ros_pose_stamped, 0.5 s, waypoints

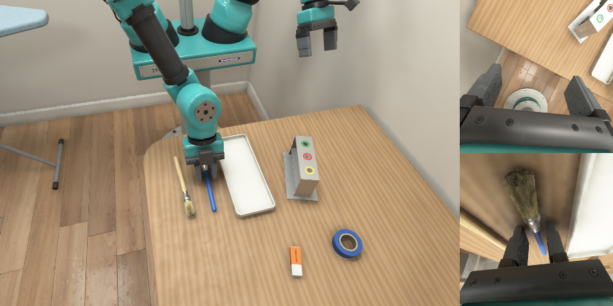R 660 -107 800, 32 -3 -95, 8 100 0, 28. L 465 277 988, 54 7 -84, 26 -96 9, 94. Camera 1055 -198 1390, -58 23 -78, 31 95 5
right_pose: {position: {x: 0.6605, y: -0.1072, z: 0.7995}, orientation: {x: 0.038, y: 0.986, z: -0.007, w: 0.165}}
right_gripper: {position: 0.0281}
left_pose: {position: {x: 0.4652, y: 0.2768, z: 0.9885}, orientation: {x: 0.949, y: 0.141, z: 0.282, w: 0.007}}
left_gripper: {position: 0.0940}

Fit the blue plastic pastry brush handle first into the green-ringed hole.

right_pose: {position: {x: 0.6614, y: -0.1073, z: 0.7993}, orientation: {x: 0.039, y: 0.986, z: -0.003, w: 0.165}}
right_gripper: {position: 0.0001}
